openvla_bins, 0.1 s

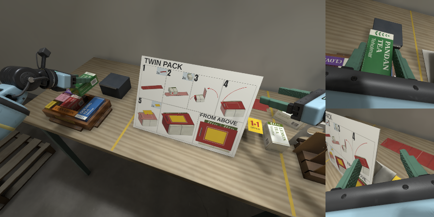R 335 -39 444, -44 -33 83, 88 -34 33, 79. L -344 -126 626, 34 -18 92, 92 27 -28, 54. Base. Head 0 46. Camera 528, 0 -70 -72

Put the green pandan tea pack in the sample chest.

128 128 128 128 128 128 183 128 128 128 128 128 128 120 121 129 131 128 128
